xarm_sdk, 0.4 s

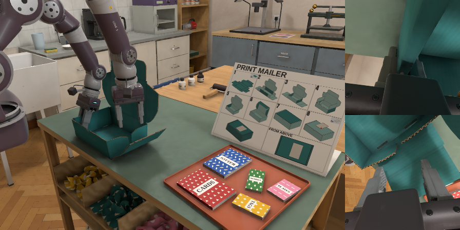R 444 -157 130, 2 0 -100, 91 -42 1, 59. L 399 114 39, -42 -1 -91, -1 -100 1, 21. Base. Camera -44 -846 524, 64 65 -41, 70 -71 -2
right.set_servo_cartesian([443.9, -157.0, 130.5, 179.2, -0.5, 65.4])
right.set_gripper_position(538)
left.set_servo_cartesian([399.4, 114.0, 38.9, 179.1, 24.9, -1.1])
left.set_gripper_position(186)
base.move(0.0, 0.0, 0.0)

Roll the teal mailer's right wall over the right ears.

right.set_servo_cartesian([411.7, -225.3, 152.6, 179.8, -0.7, 18.6])
right.set_gripper_position(79)
left.set_servo_cartesian([399.8, 114.1, 38.0, 179.8, 24.8, -1.0])
left.set_gripper_position(146)
